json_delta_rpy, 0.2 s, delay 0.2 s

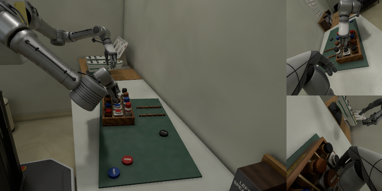R 555 9 85, 40 -11 -91, 25 97 0, 25, tips 14 21 134, 16 78 135, 7 47 69, -11 45 61. L 573 310 211, 0 0 -100, -34 94 0, 60, tips 12 -13 134, 26 -89 136, 7 -89 135, -11 -44 71. Base. Camera 310 -1050 636, 33 84 -43, 94 -34 7

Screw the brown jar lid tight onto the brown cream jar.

{"right": {"position": {"x": 0.1, "y": 0.5, "z": 0.0}, "rotation": {"roll": 0.1, "pitch": -0.5, "yaw": -6.3}, "grip": 0.10}}
